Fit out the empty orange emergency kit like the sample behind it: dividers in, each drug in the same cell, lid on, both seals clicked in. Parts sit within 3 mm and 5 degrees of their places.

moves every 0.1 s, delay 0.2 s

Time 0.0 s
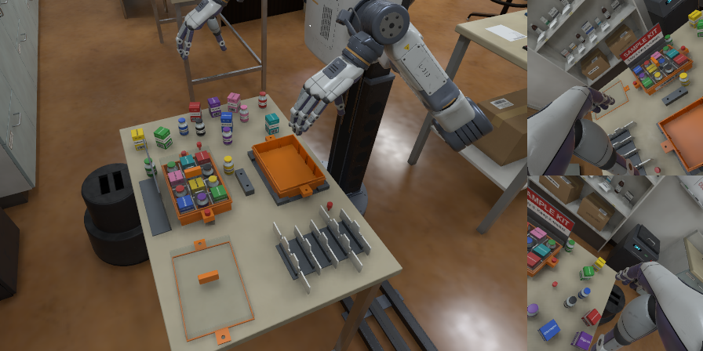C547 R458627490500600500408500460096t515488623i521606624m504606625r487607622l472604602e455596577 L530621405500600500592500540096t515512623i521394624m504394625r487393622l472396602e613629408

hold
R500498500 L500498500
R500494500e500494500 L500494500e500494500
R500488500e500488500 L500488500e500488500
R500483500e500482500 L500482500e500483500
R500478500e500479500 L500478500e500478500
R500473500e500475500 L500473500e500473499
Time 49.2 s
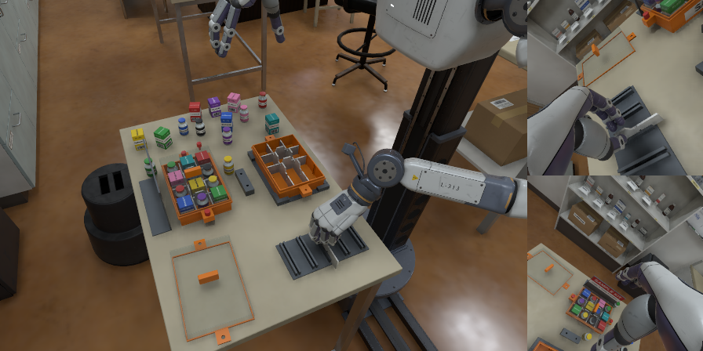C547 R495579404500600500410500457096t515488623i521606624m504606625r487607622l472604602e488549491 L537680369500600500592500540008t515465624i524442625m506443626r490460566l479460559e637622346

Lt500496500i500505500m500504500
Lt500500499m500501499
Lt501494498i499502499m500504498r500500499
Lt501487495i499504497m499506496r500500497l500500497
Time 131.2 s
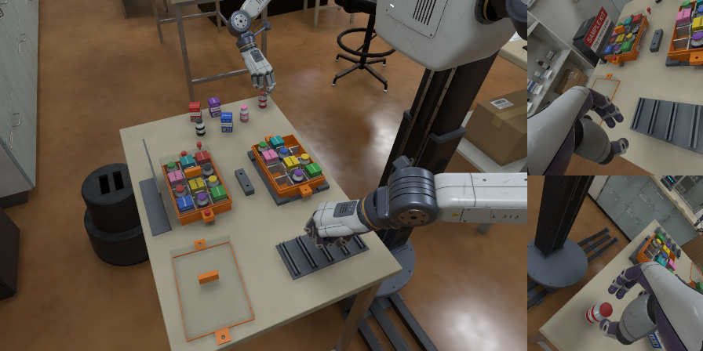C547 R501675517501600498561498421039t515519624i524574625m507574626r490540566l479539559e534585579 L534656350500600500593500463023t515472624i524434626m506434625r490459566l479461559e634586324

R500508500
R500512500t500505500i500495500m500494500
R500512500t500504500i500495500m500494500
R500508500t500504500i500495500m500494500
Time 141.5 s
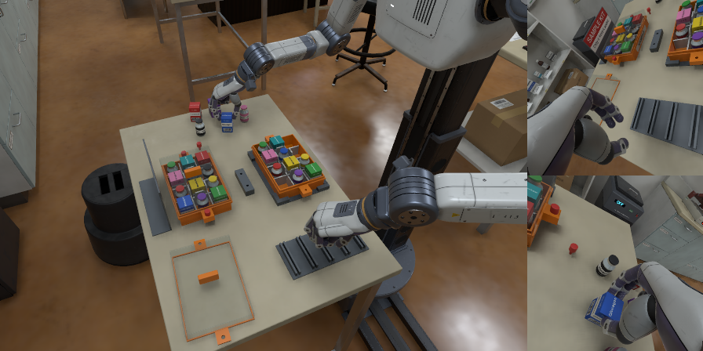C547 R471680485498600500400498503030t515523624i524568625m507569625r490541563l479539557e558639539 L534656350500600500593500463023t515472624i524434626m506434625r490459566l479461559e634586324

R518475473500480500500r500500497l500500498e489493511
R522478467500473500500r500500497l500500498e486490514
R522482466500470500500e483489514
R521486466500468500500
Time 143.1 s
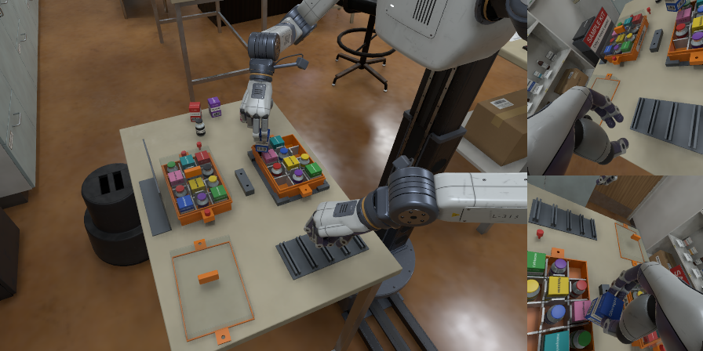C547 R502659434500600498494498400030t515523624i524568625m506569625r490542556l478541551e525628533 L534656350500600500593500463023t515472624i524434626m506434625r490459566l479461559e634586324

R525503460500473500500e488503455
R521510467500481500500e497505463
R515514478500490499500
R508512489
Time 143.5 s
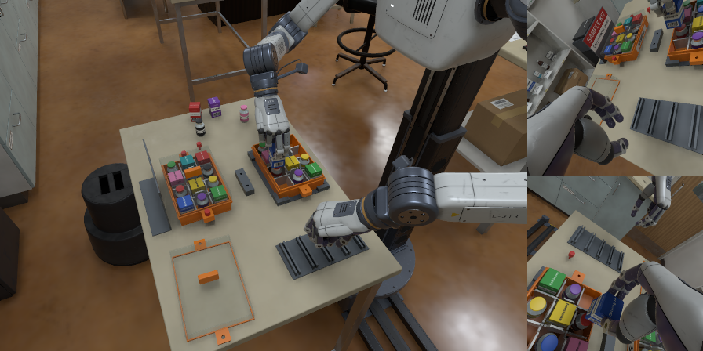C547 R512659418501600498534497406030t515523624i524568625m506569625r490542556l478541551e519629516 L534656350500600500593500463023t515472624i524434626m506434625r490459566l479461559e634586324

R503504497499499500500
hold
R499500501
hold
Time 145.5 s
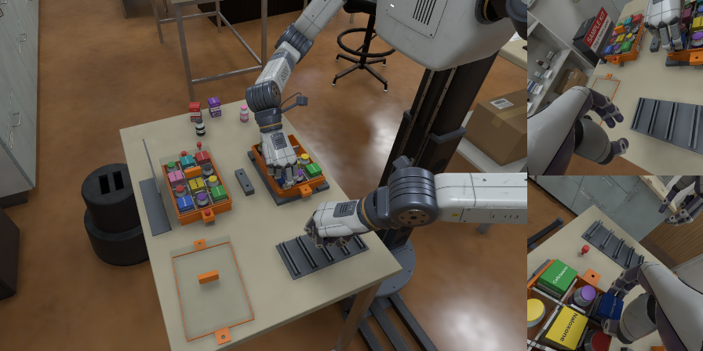C547 R515678413501600497539497408031t514522624i524568626m506569626r490543556l478541551e525633514 L534656350500600500593500463023t515472624i524434626m506434625r490459566l479461559e634586324

hold
Rt501500500i500503500r500499501l500499501
hold
hold
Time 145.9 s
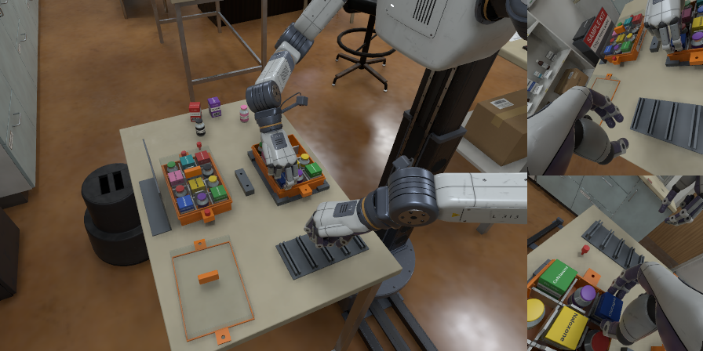C547 R515678413501600497539497408038t514519624i524572626m506573626r490543556l478541551e525633514 L534656350500600500593500463023t515472624i524434626m506434625r490459566l479461559e634586324

Rr500500502l501500502
Rm500501500r500500502l501500503
R500496500r500499506l500499503
R500491500r500499504l500499505
R500487500t500499500r500500504
R500487500r500500502l501500504
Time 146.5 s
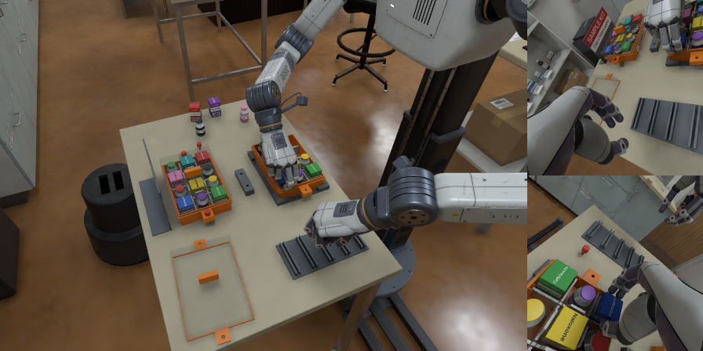C547 R515677413501600497539497408039t515520624i524574626m506574626r490541561l478540555e524633514 L534656350500600500593500463023t515472624i524434626m506434625r490459566l479461559e634586324

R500491500r500500502
hold
Rr500500501
Rr500499501
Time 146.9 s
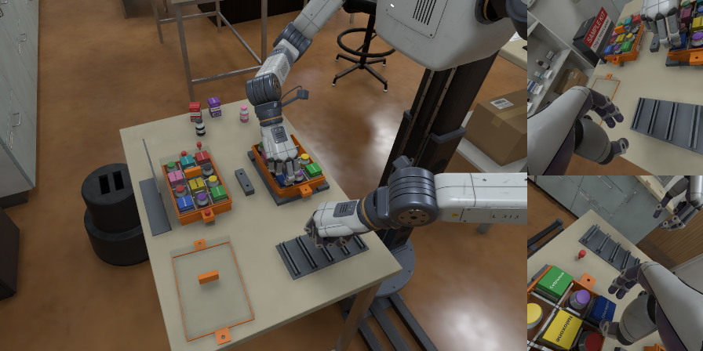C547 R515673413501600497539497408039t515519624i524574626m506574626r490541564l479539559e523632514 L534656350500600500593500463023t515472624i524434626m506434625r490459566l479461559e634586324

hold
R496497505500501500500t500496501i500504500m500504500
R488491514500504500500
R477488527500511500500t500497500
R467491538500521500500
R461495545500528500500
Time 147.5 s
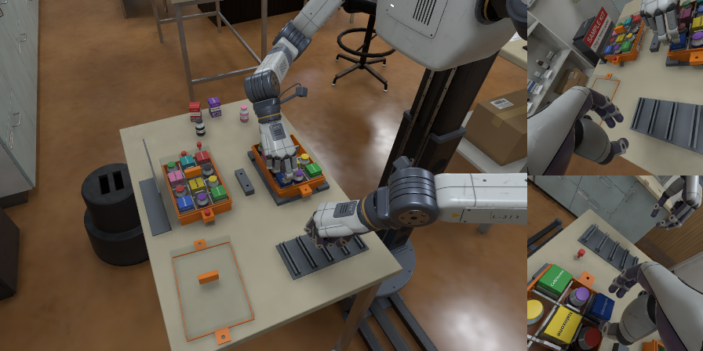C547 R512670417501600497535497406046t514516625i524577626m506578626r490540566l479539559e523631520 L534656350500600500593500463023t515472624i524434626m506434625r490459566l479461559e634586324

R460497547501532500500
R461498545501533500500
R461499545500534500500e520498533
R461500545500535500500
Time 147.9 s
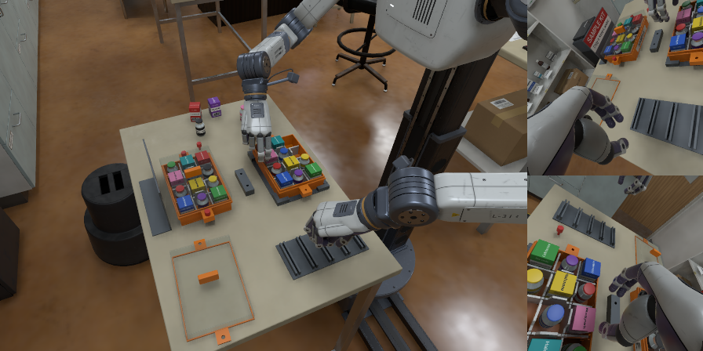C547 R496668435500600497496497400047t514516624i524578626m506578626r490540566l479539559e527628537 L534656350500600500593500463023t515472624i524434626m506434625r490459566l479461559e634586324

R462501544501534500500
R461501545501534500500
R460502545501534500500
R460503545501535500500
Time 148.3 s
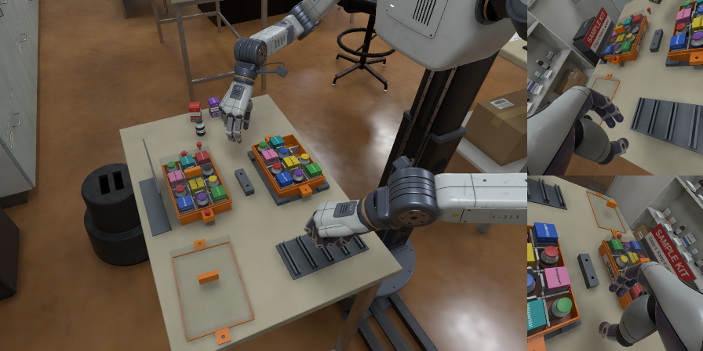C547 R481668454499600497450497414047t514516624i524578626m506578626r490540566l479539559e535627547 L535656350500600500593500463023t515472624i524434626m506434625r490459566l479461559e634586324

R461504544501534500500
R462505544501534500500
R461505544501535501500
R461506545501533500500
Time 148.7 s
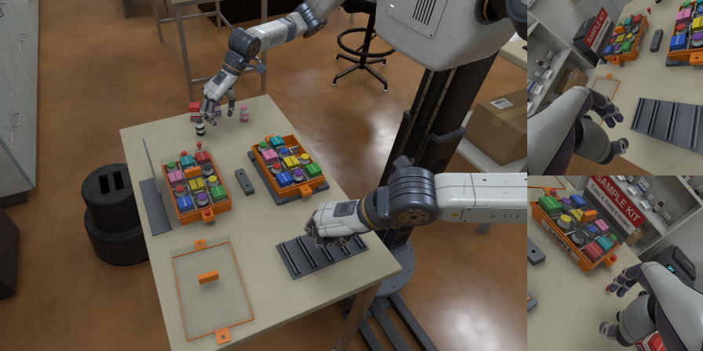C547 R465669473499600498415498447047t514516624i524578626m506578626r490540566l479539559e540629548 L534656350500600500593500463023t515472624i524434626m506434625r490459566l479461559e634586324

R459508547501530500500
R462511543501523500500
R471514532501513500500
R482512520501505500500
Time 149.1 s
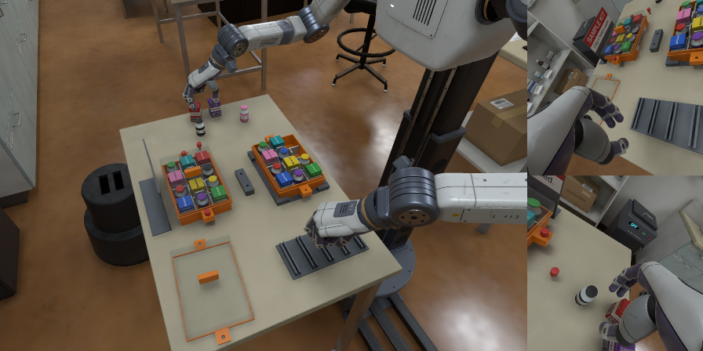C547 R449671492498600499401498489047t514516624i524578626m506578626r490540566l479539559e540631544 L535656350500600500593500463023t515472624i524434626m506434625r490459566l479461559e634586324

R492507509
hold
hold
hold
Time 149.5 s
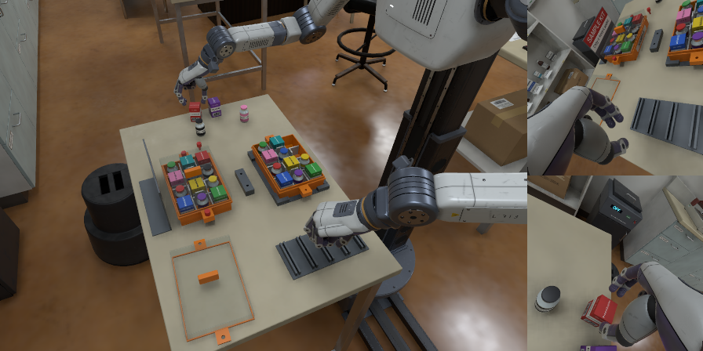C547 R442675499499600500400499497047t514516624i524578626m506578626r490540566l479539559e538631544 L534656350500600500593500463023t515472624i524434626m506434625r490459566l479461559e634586324

hold
R500504500t501506500i500494500m500494499
R500508500
R500512500i500494500m500494500
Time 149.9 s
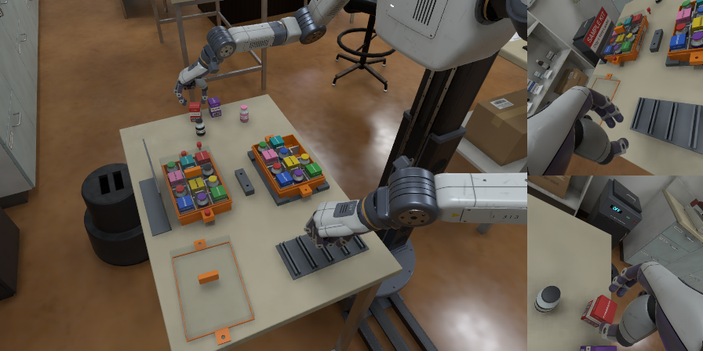C547 R442675499498600500400498497047t514516624i524578626m506578626r490540566l479539559e538631544 L534656350500600500593500463023t515472624i524434626m506434625r490459566l479461559e634586324

R500512499t500504500i500494500m500495500
R500508499t500504500i500494500m500495500
Ri500494500m500495500
Rt500502500i500498500m500499500
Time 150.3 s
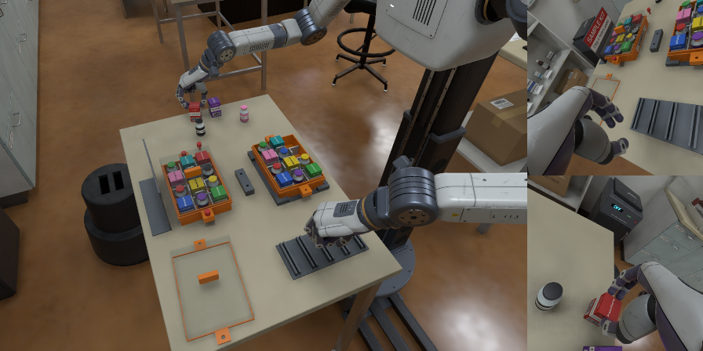C547 R442680499498600500400498496033t515522624i524570626m506570625r490540566l479539559e539632543 L534656350500600500593500463023t515472624i524434626m506434625r490459566l479461559e634586324

Rt500508499i499496499m500498499r500500499l500500499
Rt501514497i499494498m500495498r500500497l500500497
R500499500t501515497i499492498m500494498
R500489500t501516497i499491498m500492498r500500497
R502478499r500500497l501501498
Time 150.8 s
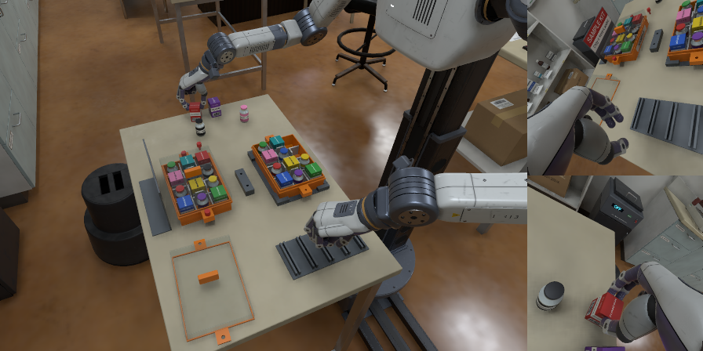C547 R442680499498600500400498497030t515523624i524568626m506569625r490540564l479539558e539632542 L534656350500600500593500463023t515472624i524434626m506434625r490459566l479461559e634586324

R510469495499494500500l501501498
R522467489499486500500t502516496r500500497l501501498
R532471484500478500500l500500498
R537478481500472500500r500501497l500500498
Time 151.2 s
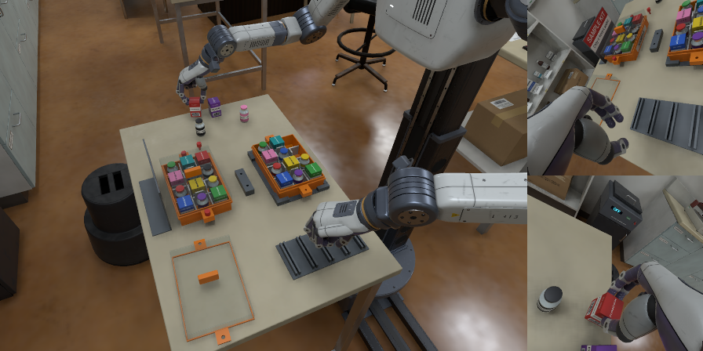C547 R445671497498600499400498491030t515523625i524567626m507568625r490540561l479540555e540629548 L534656350500600500593500463023t515472624i524434626m506434625r490459566l479461559e634586324

R540485479500468500500
R541488479500467500500r500501498l500501498
R542491478499467499500
R542493478499467499500
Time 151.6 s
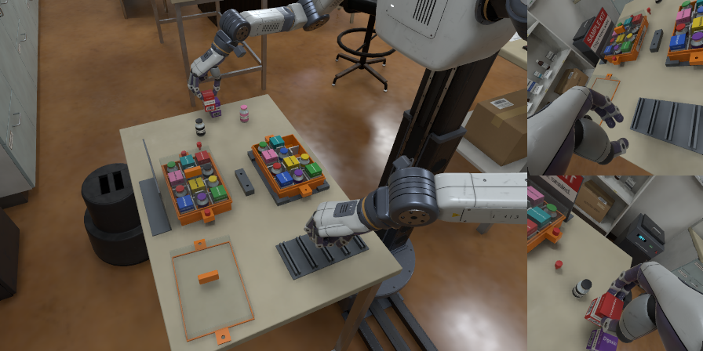C547 R460662489498600499411498454030t515523625i524568626m507568625r490541558l479540553e542622559 L534656350500600500593500463023t515472624i524434626m506434625r490459566l479461559e634586324

R542495478499467500500r499501499l500501499
R542496478499467500500
R541496478499468499500
R541497478500467499500r500502499
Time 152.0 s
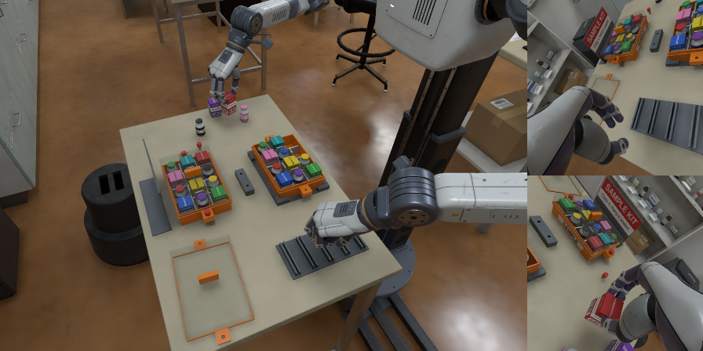C547 R477659480498600498441497419030t515523625i524568626m507568625r490542556l478542551e541614567 L534656350500600500593500463023t515472624i524434626m506434625r490459566l479461559e634586324

R542499478500467500500
R541500478499468500500
R542500477499468499500
R542501477499468499500
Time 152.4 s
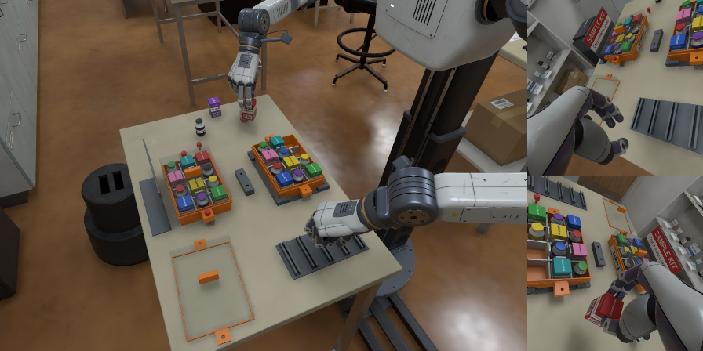C547 R494658471499600498483498401030t515523625i524568626m507568625r490543555l478542551e536611567 L534656350500600500593500463023t515472624i524434626m506434625r490459566l479461559e634586324

R544503476499469499500
R545506476500472500500
R538509480500482500500
R527512486500491500500e506516486
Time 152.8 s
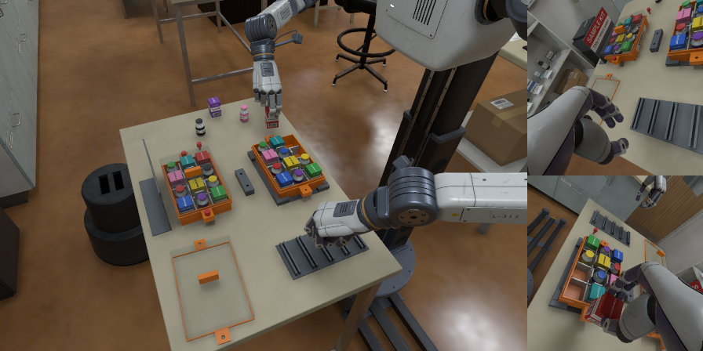C547 R512659461501600497527497404030t515523625i524568626m507568625r490543555l478542551e532616559 L534656350500600500593500463023t515472624i524434626m506434625r490459566l479461559e634586324

R514509493
hold
hold
hold
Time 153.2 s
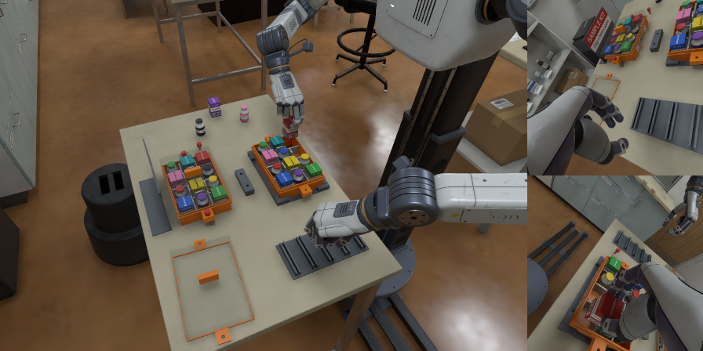C547 R521663456500600497539497408030t515523625i524568626m507568625r490543555l478542551e534620555 L535656350500600500593500463023t515472624i524434626m506434625r490459566l479461559e634586324

hold
R500513500
R500525500500500501500
R501532500
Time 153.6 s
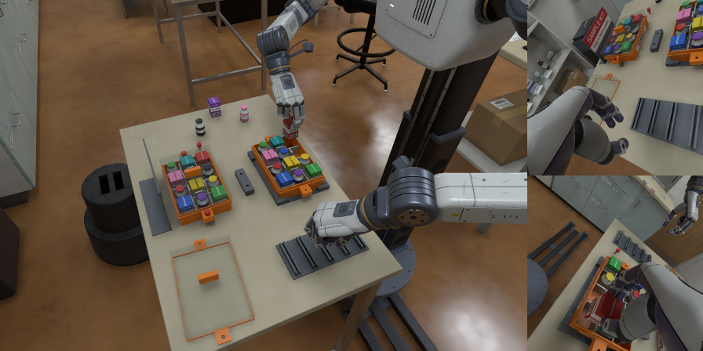C547 R521663456501600497539497408030t515523625i524568626m507568625r490543555l478542551e534621555 L534656350500600500593500463023t515472624i524434626m506434625r490459566l479461559e634586324

R500529500
R500522501
R500515501
R500508500
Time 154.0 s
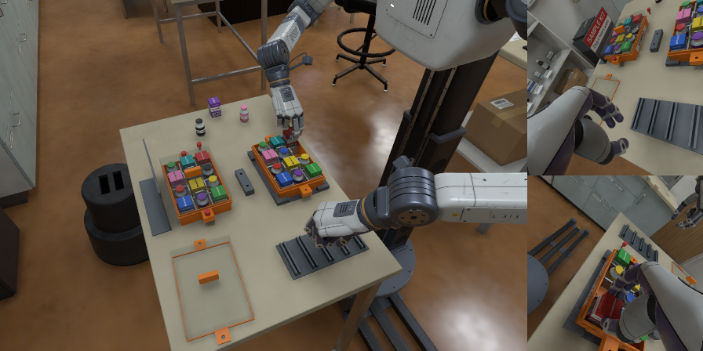C547 R521675456500600497539497408030t515523625i524568626m507568626r490543555l478542551e537623554 L534656350500600500593500463023t515472624i524434626m506434625r490459566l479461559e634586324

hold
hold
hold
Rt501508499i499495499m500496499
